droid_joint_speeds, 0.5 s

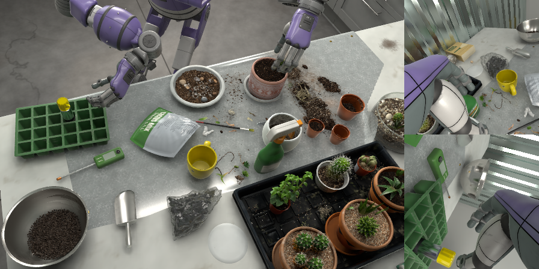R joints 125 -10 -101 81 -153 106 -149, 589 73 151, 44 -80 -40, 86 50 -5, 48, tips 15 15 125, 21 78 126, 4 78 125, -13 79 122. L joints -41 72 116 96 102 -87 9, 356 538 309, 13 -25 -96, -97 -23 -7, 60, tips 15 -10 124, 21 -84 126, 4 -85 125, -12 -84 122. Torso joints 301. Camera 1110 587 973, -53 -17 -83, -40 92 7

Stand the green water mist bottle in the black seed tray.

[0.00, 0.00, 0.00, 0.00, 0.00, 0.00, 0.00, 0.50, 0.000, 0.000, 0.000, 0.000, 0.000, 0.000, 0.000, 0.000, 0.000, 0.000, 0.000, 0.000, 0.06, 0.05, -0.30, -0.45, 0.16, 0.38, 0.15, 0.44, -0.001, -0.002, 0.000, 0.000, 0.009, -0.001, 0.000, 0.013, -0.001, 0.000, 0.004, 0.000, 0.000]
